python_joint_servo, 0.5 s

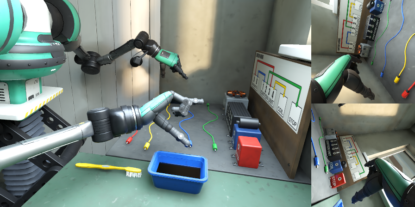R joints 0 50 -32 126 -67 -33 64, 499 -165 130, 91 -16 -38, 39 61 69, 72, tips 15 -12 123, 16 106 124, 6 44 74, -10 40 66, -21 39 60. L joints 17 50 -11 126 26 -72 -9, 518 299 152, 36 46 -81, -83 55 -6, 72, tips 15 12 123, 16 -106 124, 6 -43 74, -10 -40 67, -21 -39 59. Torso joints 274. Base. Camera 379 -625 329, 6 95 -32, 100 -5 1
right.servo_j([-0.007, 0.878, -0.557, 2.199, -1.167, -0.579, 1.110])
right.gripper.move(0.072)
right.move_thumb(0.015, -0.012, 0.123)
right.move_index(0.016, 0.106, 0.124)
right.move_middle(0.006, 0.044, 0.074)
right.move_ring(-0.010, 0.040, 0.066)
right.move_little(-0.021, 0.039, 0.060)
left.servo_j([0.305, 0.876, -0.200, 2.195, 0.460, -1.264, -0.165])
left.gripper.move(0.072)
left.move_thumb(0.015, 0.012, 0.123)
left.move_index(0.016, -0.106, 0.124)
left.move_middle(0.006, -0.043, 0.074)
left.move_ring(-0.010, -0.040, 0.067)
left.move_little(-0.021, -0.039, 0.059)
torso.move(0.274)
base.move(0.000, 0.000, 0.000)

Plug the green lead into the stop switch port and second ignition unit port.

right.servo_j([-0.003, 0.877, -0.558, 2.194, -1.165, -0.577, 1.110])
right.gripper.move(0.071)
right.move_middle(0.006, 0.044, 0.075)
right.move_little(-0.021, 0.039, 0.059)
left.servo_j([0.312, 0.872, -0.208, 2.189, 0.456, -1.265, -0.167])
left.move_middle(0.006, -0.043, 0.075)
left.move_ring(-0.010, -0.040, 0.066)
base.move(0.008, 0.000, 0.015)
